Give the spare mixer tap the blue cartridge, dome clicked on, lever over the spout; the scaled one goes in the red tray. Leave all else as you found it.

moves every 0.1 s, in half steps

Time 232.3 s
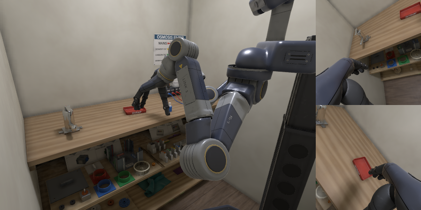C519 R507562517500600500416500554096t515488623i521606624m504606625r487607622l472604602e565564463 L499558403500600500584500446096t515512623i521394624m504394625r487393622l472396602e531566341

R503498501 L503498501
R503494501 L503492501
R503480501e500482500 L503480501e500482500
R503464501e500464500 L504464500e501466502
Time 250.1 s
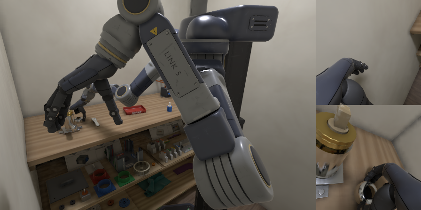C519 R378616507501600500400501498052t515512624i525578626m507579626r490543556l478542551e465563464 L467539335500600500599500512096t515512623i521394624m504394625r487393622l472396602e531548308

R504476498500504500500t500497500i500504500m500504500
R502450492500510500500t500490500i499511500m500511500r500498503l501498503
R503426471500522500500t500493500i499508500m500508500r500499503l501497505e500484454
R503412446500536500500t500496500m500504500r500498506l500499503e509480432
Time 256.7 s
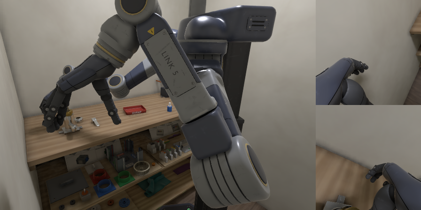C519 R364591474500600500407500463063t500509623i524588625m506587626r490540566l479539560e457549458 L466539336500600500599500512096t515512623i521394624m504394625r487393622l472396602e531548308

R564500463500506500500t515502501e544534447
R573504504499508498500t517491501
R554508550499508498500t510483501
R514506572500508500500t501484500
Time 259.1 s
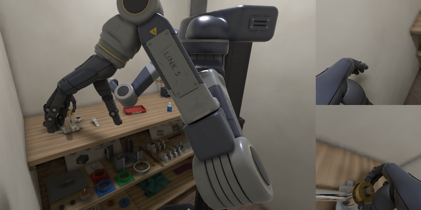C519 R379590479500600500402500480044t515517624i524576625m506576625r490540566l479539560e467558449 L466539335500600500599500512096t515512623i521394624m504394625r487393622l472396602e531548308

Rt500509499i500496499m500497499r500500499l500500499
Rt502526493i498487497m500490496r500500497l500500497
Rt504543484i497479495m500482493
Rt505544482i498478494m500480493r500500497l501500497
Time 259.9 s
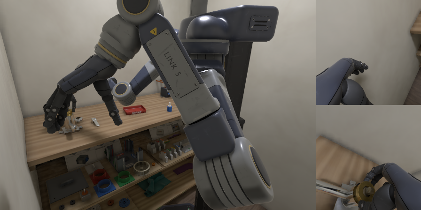C519 R379590479501600500407501462039t515520624i526573625m505573625r490540561l479540555e464557453 L466539335500600500599500512096t515512623i521394624m504394625r487393622l472396602e531548308

R501484502499464503500t503536487i496482495m501484494r500501497l500500498
R501464502t502531491i497485497m501487496l500501498
R507444501500498500500t502527493i497487497m500488497r500501498l500501498
R518434499500504500500t502525493m501489497r500501498
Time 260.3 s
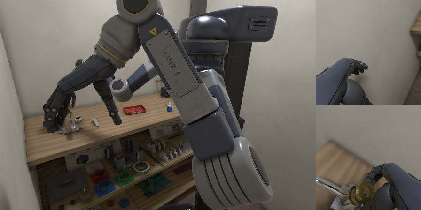C519 R379583479500600500414500448040t515519624i525574625m505574625r490541558l478541552e461554455 L466539335500600500599500512096t515512623i521394624m504394625r487393622l472396602e531548308

R538448495500508500500t502523494i498488497m501489497l500501499
R563484491500510500500t502524494i498487497r499501499
R578528489499512498500t502532490i497483496m500485495r499502499e556546461
R584562487499514498500t503539487i497479495m500482494e576560464
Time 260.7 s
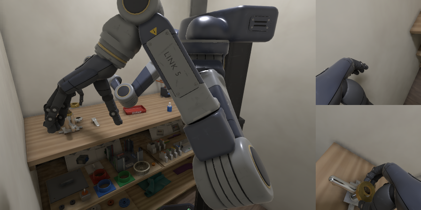C519 R393581476500600500410500456040t515519624i524574625m506574625r490543556l478542551e467558448 L467539335500600500599500512096t515512623i521394624m504394625r487393622l472396602e531548308

R582582488499516498500t504541485i497478494m500480493e592570473
R574592490500518500500t504542484i497477494e601570484
R563600491500516500500t504541485i497478494e602562495
R553604494499514498500t504538486i497480494m500482493
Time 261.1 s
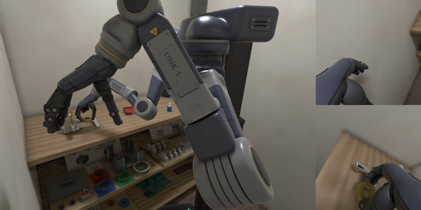C519 R408602474500600500405500467039t515520624i525573625m506574625r490543556l478542551e489573444 L467539335500600500599500512096t515512623i521394624m504394625r487393622l472396602e531548308

R538594498499512498500t504535488i497481495m500483494
R521576500t504532490i496483496m500485495
R507550501500502500500t504530491i497484496m500486496
R503522501t503529492i497485497m500487496
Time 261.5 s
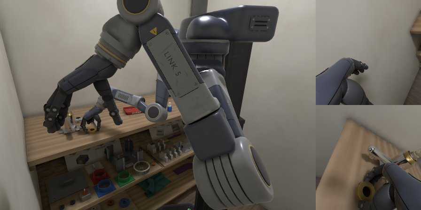C519 R412617473500600500404500472040t516519624i525574625m506574625r490543556l478542551e502580448 L466539335500600500599500512096t515512623i521394624m504394625r487393622l472396602e531548308

Rt502528492
hold
Rm500488496
Rt501514498i498492499m500494499
R501500502t500499500i500499500m500499500
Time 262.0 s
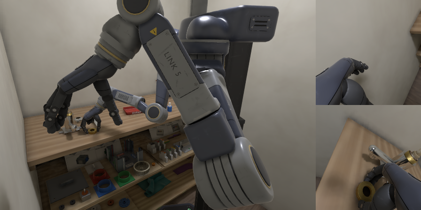C519 R412617473500600500404500472040t516519624i524574626m506574625r490543556l478542551e502580449 L467539335500600500599500512096t515512623i521394624m504394625r487393622l472396602e531548308

R501502502t500498500i500501500m500501500
Rt500498500i500503500m500503500
R503488501500502500500t500498500i500505500m500504500
R501466502500504500500t500493500i500509500m500508500r500499502l500499501e489490483
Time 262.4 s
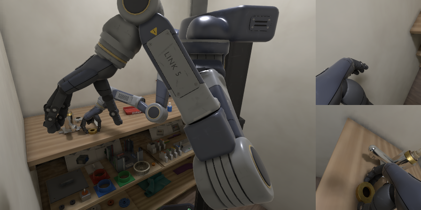C519 R412616473500600500404500472047t516516625i524577626m506577625r490543556l478542551e502580448 L467539335500600500599500512096t515512623i521394624m504394625r487393622l472396602e531548308

R493440504500514500500r501496503l500500503e473478471
R481414506500528500500t499496500i499504500m500504500r500499505l500499503e458466461
R465402507500540500500i499500500r500499503l501498506e446452454
R448402510500550500500t499501500r500501505e436438453
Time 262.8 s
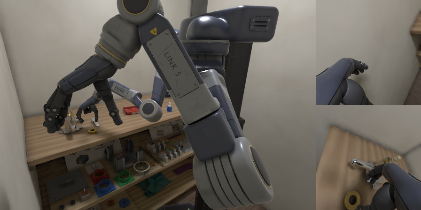C519 R408599474500600500400500491059t515510625i524583626m506583625r490541560l478540555e494573440 L467539335500600500599500512096t515512623i521394624m504394625r487393622l472396602e531548308

R434408513500556500500l500500503
R422416515500558500500r500501503l500500502
R414430517502556499500r500500502
R412448518502548499500
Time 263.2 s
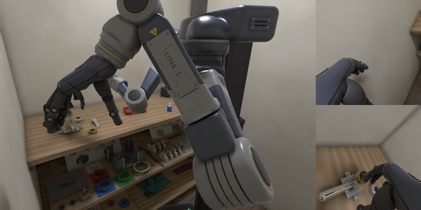C519 R391581477501600499406501534058t515511625i524583626m506583625r490541564l478539559e478557434 L466539335500600500599500512096t515512623i521394624m504394625r487393622l472396602e531548308

R426474515501534502500
R451506511501522502500r500499501
R476520506501510502500
R494512501
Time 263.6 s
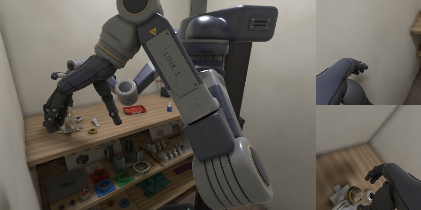C519 R379580479501600500414501550057t515511625i524583626m506583625r490540566l478539559e470552437 L466539335500600500599500512096t515512623i521394624m504394625r487393622l472396602e531548308

hold
R503500501
hold
R502500504500502500500
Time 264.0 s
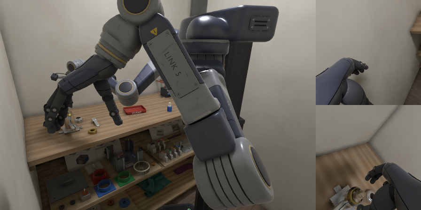C519 R379580479500600500414500550057t515511625i524583626m506583625r490540566l478539559e470552437 L467539335500600500599500512096t515512623i521394624m504394625r487393622l472396602e531548308

Rt500504500i500496500m500496500
R503504501t500505500m500495500
R503506501500498500500i500495500m500495500
R502508504t500504500i500495500m500495500
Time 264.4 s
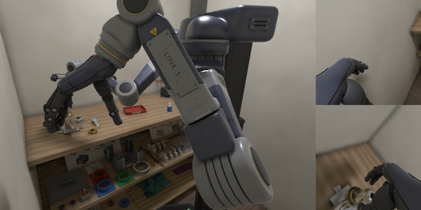C519 R379581479500600500414500551049t515515625i524579626m506579625r490540566l478539559e471552437 L466539335500600500599500512096t515512623i521394624m504394625r487393622l472396602e531548308

R502510504500498500500t500504500i500494500m500495500
R502512504t500504500i500494500m500495500
R502512504t500504500i500494500m500495500
R501510502t500504500i500494500m500495500
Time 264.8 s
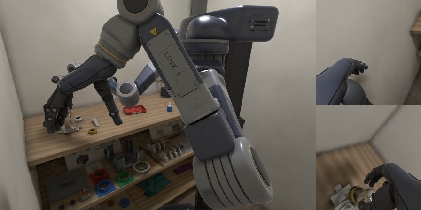C519 R379584479500600500413500550038t515519625i524571626m506572625r490540566l478539559e471554438 L466539335500600500599500512096t515512623i521394624m504394625r487393622l472396602e531548308

R503510501t500504500i500494500m500495500
R504510503t500505500i500494500m500495500e501498497
R502508504t500505500i500494500m500495500
R501506502t500505500i500493500m500495500
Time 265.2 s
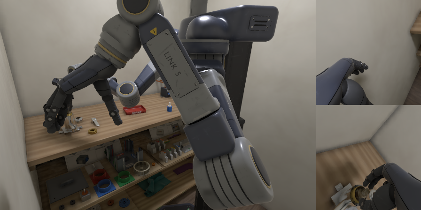C519 R379586479500600500413500550027t515524625i524565626m506567625r490540566l478539559e472554438 L466539335500600500599500512096t515512623i521394624m504394625r487393622l472396602e531548308

Rt500505500i500493500m500495500
R503502501t500505500i500493500m500495500
Rt500505500i500493500m500495500
Rt500506500i500493500m500495500
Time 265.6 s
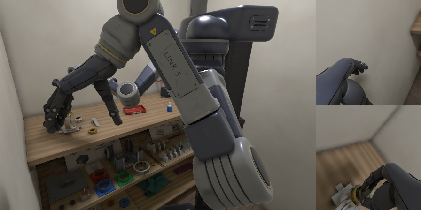C519 R379587479500600500413500550012t515530625i524555626m506560625r490540566l478539559e472554438 L466539335500600500599500512096t515512623i521394624m504394625r487393622l472396602e531548308

Rt500506500i500495499m500495500
Rt500506500m500495500
Rt500502499i500497499m500499499
Rt500507498i499495499m500497498r500500499l501500500
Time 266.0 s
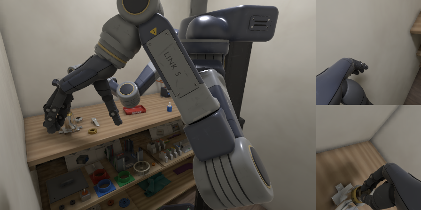C519 R379586479500600500413500550005t515534625i524551626m506557626r490540566l478539559e472554438 L466539335500600500599500512096t515512623i521394624m504394625r487393622l472396602e531548308

Rt501513495i498493497m500494496r500500497l501500497
Rt501514495i498493497
Rt501514495i498493497m500492496r500500497
R502496504i498494498r500500497l501501498
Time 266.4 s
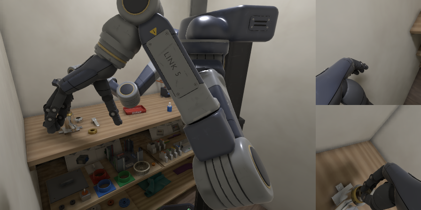C519 R379587479500600500413500550002t516536624i524549625m506557625r490540563l479539556e472554438 L466539335500600500599500512096t515512623i521394624m504394625r487393622l472396602e531548308

R502490504t501514495l501501498
R502472504m499491496r500500497l500500498
R502452504l500500498
R505440504t501515495r500501497l500500498
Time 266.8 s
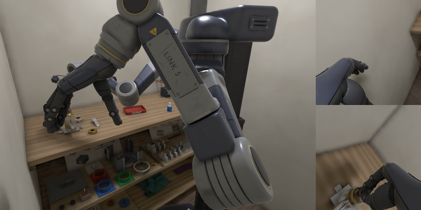C519 R379581479500600500413500550001t516536624i524549625m506557625r490540560l479540554e470552437 L466539335500600500599500512096t515512623i521394624m504394625r487393622l472396602e531548308

R513436511500504500500i498494498l500501498
R538438532500510500500
R563444554500516500500r499501498l500501499e502488487
R583460569500520500500
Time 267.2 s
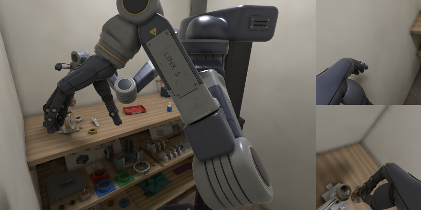C519 R386568485500600501417500556001t515536624i524548625m506557625r490541557l478541552e470548435 L466539335500600500599500512096t515512623i521394624m504394625r487393622l472396602e531548308

R593478575500524500500
R596494580500528500500r500502499l500501499
R597504582502530499500e514522504
R597512582502530499500e513522507
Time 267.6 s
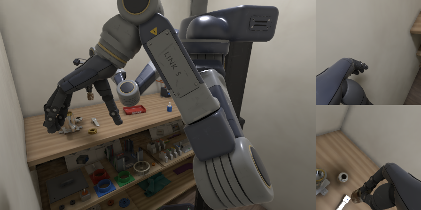C519 R407565502499600501430499572001t515536624i524548625m506557625r490543556l478542551e472552435 L467539335500600500599500512096t515512623i521394624m504394625r487393622l472396602e531548308

R596514580503532501500e510524510
R596518580503534501500
R596522580502534499500
R595526578502532499500
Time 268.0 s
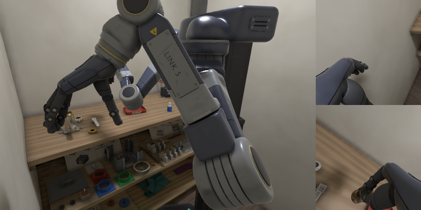C519 R427569519499600503450497587001t515536624i524548625m506557625r490543556l478542551e474558439 L467539335500600500599500512096t515512623i521394624m504394625r487393622l472396602e531548308

R593530579502532499500
R592534578502532499500e501520527
R591538576502532499500e501520527
R590542574502530499500e502524533
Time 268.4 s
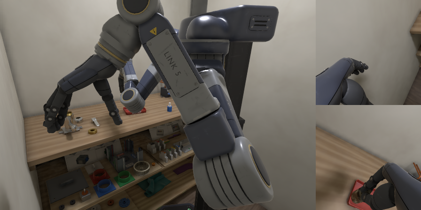C519 R447577536500600504472496596001t515536624i524548625m506557625r490543556l478542551e475563445 L466539335500600500599500512096t515512623i521394624m504394625r487393622l472396602e531548308

R589548572502526499500e504528537
R584556571502524499500
R575564564502522499500
R553564544502516499500
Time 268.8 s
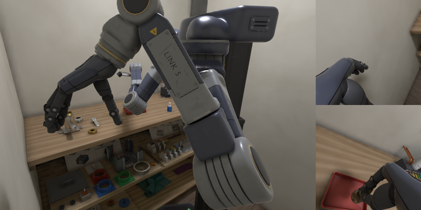C519 R465589551501600504491496599001t515536624i524548625m506557625r490543556l478542551e477570453 L467539335500600500599500512096t515512623i521394624m504394625r487393622l472396602e531548308

R531554524502510499500i498495498m499490495
R515530510
hold
hold
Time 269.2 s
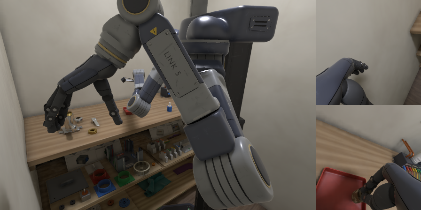C519 R469597554502600505495495600001t515536624i523548625m505556625r490543556l478542551e480573454 L466539335500600500599500512096t515512623i521394624m504394625r487393622l472396602e531548308

hold
hold
Ri499497499
R501508502
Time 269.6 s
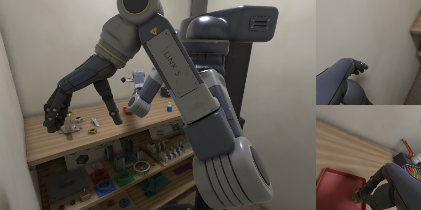C519 R469597554502600505495495600001t515536624i523548625m505556625r490543556l478542551e480573454 L466539335500600500599500512096t515512623i521394624m504394625r487393622l472396602e531548308

R501522502
R503530501
R503532501
R503524501
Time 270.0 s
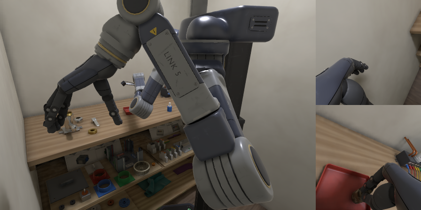C519 R469603554502600505495495600001t515537624i523548625m505556625r490543556l478542551e483574452 L466539335500600500599500512096t515512623i521394624m504394625r487393622l472396602e531548308

hold
R501502502
hold
hold
Rt503526489i497490496m500485492r500499501l501499501e510506501
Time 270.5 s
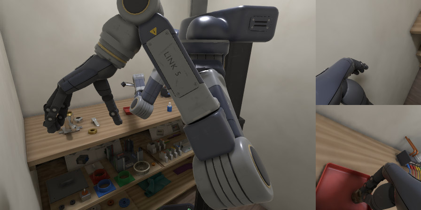C519 R469604554502600505495495600001t515537624i523548625m505556625r490543556l478542551e484575452 L466539335500600500599500512096t515512623i521394624m504394625r487393622l472396602e531548308

Rt506540477i495483491m499478486e534522513
Rt507543473i494481490m498476485e555536522
Rt507543473m497475484r500501500e561538528
Rm498474484e560534531
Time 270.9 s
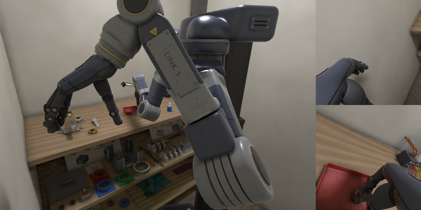C519 R469604554502600505495495600000t516539623i523547625m506557625r490542557l479541552e494581457 L467539335500600500599500512096t515512623i521394624m504394625r487393622l472396602e531548308

Rr500501499l500501499e560530536
Rm498474483e559526538
Re556522540
Rt503529486i496488494m499482490e549516535
